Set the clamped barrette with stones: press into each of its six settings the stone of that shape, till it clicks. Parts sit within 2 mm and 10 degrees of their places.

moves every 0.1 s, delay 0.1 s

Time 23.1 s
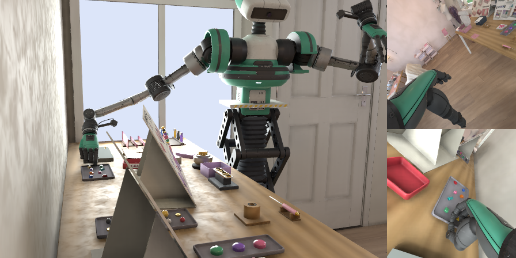C509 R403602614501600499523498403000t518538606i520552608m506545562r490542556l478541551e464524668 L666494585500600501481499598096t515512623i521394624m504394625r487393622l472396602e700501660

hold
hold
R500500500501500500500t501502499i500497498
R500500499501500501500t501500500i500499500
R500499500501500501500t500499500i500501500
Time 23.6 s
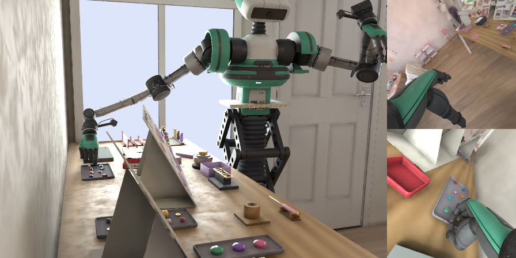C509 R403602615501600499523499403000t518538606i520552608m506545562r490542556l478541551e464523669 L666494585500600501481499598096t515512623i521394624m504394625r487393622l472396602e700501660

R500498500t500498500i500502500
R500495500500502500500t500497500i500503500
R500493498500505500500t500494501i499508500m500499503r500499502l500499501
R501493497500511500500t500497500m500499506r500499504l501497503
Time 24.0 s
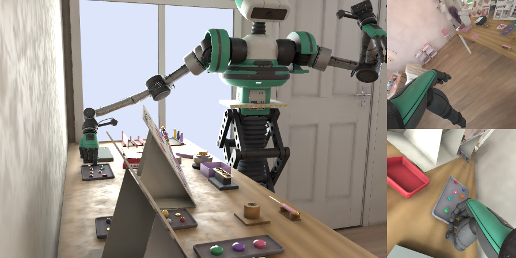C509 R403602615500600500523500403000t518536606i520554608m506545562r490542556l478541551e464523670 L666494585500600501481499598096t515512623i521394624m504394625r487393622l472396602e700501660

R501495496500517500500t500500501i499504500m500500507l500498505e507502523
R502497495500525500500t500499500i499503500m500500506r500499506e510502529
R502497494500530500500i499502500m500500506l500500502
R502498493499532500500r500500504l501500502
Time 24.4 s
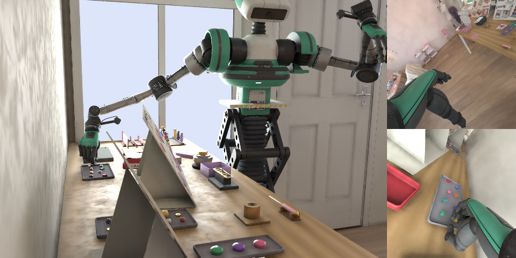C509 R403600613500600501500501400005t518533607i519561608m506544570r490540561l478539556e467524679 L666494585500600501481499598096t515512623i521394624m504394625r487393622l472396602e700501660

R502498493499532501500r500500502
R502499493500532500500r500500502l500500502
R502499492500532500500l500500502
R502500492499532500500
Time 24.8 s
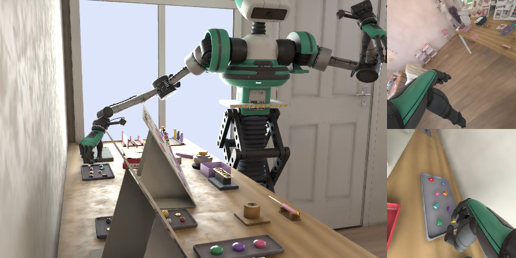C509 R404599611500600501457501410007t518531606i518563608m506544574r490540565l479539558e470523688 L666494585500600501481499598096t515512623i521394624m504394625r487393622l472396602e700501660

R502499492499533500500
R501499492499533500500e519527491
R501499493500533501500e520529484
R501500493501533501500e518527479
